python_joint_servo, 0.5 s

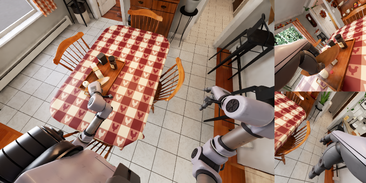R joints 35 15 118 -164 115 -172, 521 -204 1167, 0 0 -100, 100 0 0, 96, tips 15 -12 123, 26 105 124, 5 106 125, -16 106 122, -40 102 103. L joints -26 9 132 -43 -73 60, 329 416 1010, 24 32 -92, -55 -74 -40, 0, tips 15 -35 123, 21 -49 123, 5 -46 123, -11 -45 120, -29 -52 109. Torso joints 703. Base. Head 30 67. Camera 210 29 1632, 34 19 -92, 50 -87 0
right.servo_j([0.607, 0.259, 2.063, -2.855, 2.007, -3.008])
right.gripper.move(0.096)
right.move_thumb(0.015, -0.012, 0.123)
right.move_index(0.026, 0.105, 0.124)
right.move_middle(0.005, 0.106, 0.125)
right.move_ring(-0.016, 0.106, 0.122)
right.move_little(-0.040, 0.102, 0.103)
left.servo_j([-0.452, 0.150, 2.304, -0.757, -1.273, 1.046])
left.gripper.move(0.000)
left.move_thumb(0.015, -0.035, 0.123)
left.move_index(0.021, -0.049, 0.123)
left.move_middle(0.005, -0.046, 0.123)
left.move_ring(-0.011, -0.045, 0.120)
left.move_little(-0.029, -0.052, 0.109)
torso.move(0.703)
base.move(0.000, 0.000, 0.000)
head.move(0.523, 1.169)

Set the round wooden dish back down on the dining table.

right.servo_j([0.607, 0.258, 2.062, -2.856, 2.006, -3.009])
left.servo_j([-0.383, 0.269, 2.010, -1.117, -1.029, 1.426])
left.move_thumb(0.019, -0.069, 0.106)
left.move_index(0.019, -0.028, 0.111)
left.move_middle(0.005, -0.040, 0.118)
left.move_ring(-0.011, -0.043, 0.119)
left.move_little(-0.028, -0.049, 0.108)
head.move(0.522, 1.167)
